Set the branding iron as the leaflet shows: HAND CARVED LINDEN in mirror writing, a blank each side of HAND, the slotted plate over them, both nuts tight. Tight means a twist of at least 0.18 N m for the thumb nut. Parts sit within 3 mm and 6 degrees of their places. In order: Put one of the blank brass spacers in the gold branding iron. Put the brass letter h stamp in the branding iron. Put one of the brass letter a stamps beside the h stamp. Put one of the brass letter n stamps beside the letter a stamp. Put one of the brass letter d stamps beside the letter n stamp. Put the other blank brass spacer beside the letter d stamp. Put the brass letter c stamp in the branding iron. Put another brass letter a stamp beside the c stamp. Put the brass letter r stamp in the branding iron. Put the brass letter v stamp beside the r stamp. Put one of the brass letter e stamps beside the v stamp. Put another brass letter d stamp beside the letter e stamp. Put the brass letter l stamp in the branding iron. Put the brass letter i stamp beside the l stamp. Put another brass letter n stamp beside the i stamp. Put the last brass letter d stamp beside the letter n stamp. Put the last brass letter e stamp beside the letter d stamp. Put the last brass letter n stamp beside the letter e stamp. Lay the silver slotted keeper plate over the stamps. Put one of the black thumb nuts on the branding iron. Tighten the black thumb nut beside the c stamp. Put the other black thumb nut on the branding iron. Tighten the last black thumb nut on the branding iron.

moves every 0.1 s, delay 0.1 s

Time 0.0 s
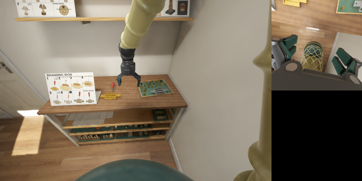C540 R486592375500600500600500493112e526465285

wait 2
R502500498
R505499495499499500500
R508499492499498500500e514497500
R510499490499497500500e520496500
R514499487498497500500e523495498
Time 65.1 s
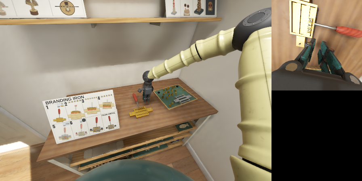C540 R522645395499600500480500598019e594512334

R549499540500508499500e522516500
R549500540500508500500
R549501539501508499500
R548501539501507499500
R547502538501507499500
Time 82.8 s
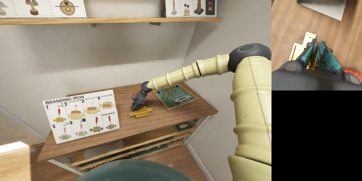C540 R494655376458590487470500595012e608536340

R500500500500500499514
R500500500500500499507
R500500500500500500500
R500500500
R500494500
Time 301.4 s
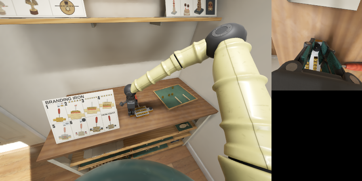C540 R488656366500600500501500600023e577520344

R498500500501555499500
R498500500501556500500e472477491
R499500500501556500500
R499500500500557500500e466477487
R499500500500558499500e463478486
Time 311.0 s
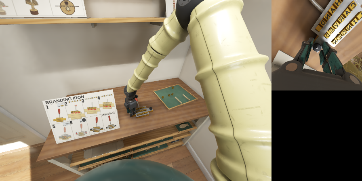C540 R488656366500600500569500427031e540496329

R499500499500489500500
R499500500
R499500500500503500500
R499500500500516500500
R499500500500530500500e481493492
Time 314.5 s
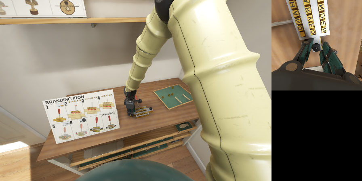C540 R488656366500600500479500402032e523492322

hold
hold
hold
R500500500500476500500e516503507
R500500500500451500500
R501500500500443500500e537508517
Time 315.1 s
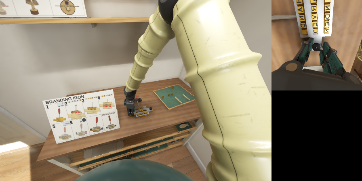C540 R488656366500600500504500400032e525492323

R500500500500447500480
R500500500500467500500
R500500500500488500500
R500500499
hold
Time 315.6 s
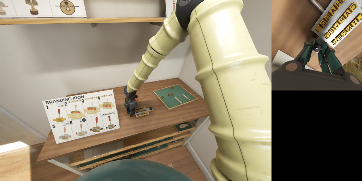C540 R488656366500600500561500421022e538496329

hold
R500500499500506500500
R500500499500512500500
R500500499500514500500
R500500500500514500500e493499497
R500500500500498500500
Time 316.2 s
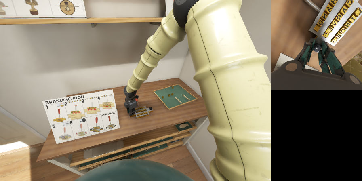C540 R488656366500600500551500414022e536495327

hold
hold
hold
hold
R500500500500500500514
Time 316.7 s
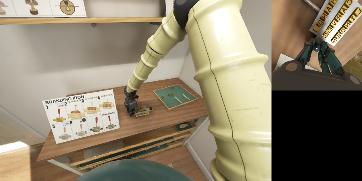C540 R488656366500600500552500415022e536495328

R500500500500500500509
hold
hold
R500499500
R500491499
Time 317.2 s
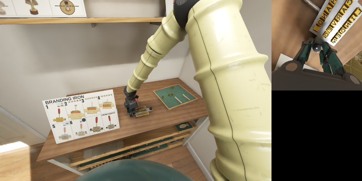C540 R488656366500600500552500415031e536495328

R501482499500499500540
R508475499500491500540
R517471499500481500540
R523471500500474500538
R525474499499470500500e555494496
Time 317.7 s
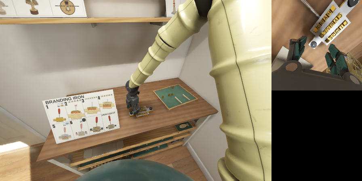C540 R493645366500600501568501426075e546489324

R524476499499468500500e557499497
R524477499500468499500e554501495
R523478499500472499500
R521480499500477500500
R515485499500485500500
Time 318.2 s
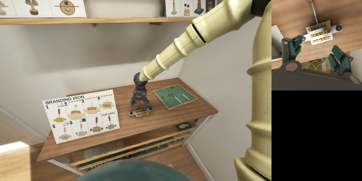C540 R506632365500600501597500474090e574488320

R510490500499492499500
R505495500499497499500
hold
R500500500500500500500
R499500500
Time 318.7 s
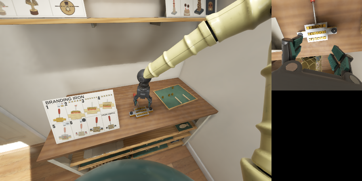C540 R510628365500600500599500485090e583488318

hold
hold
hold
hold
hold
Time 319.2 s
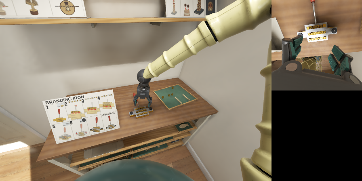C540 R510628365500600500599500485090e583488318

done
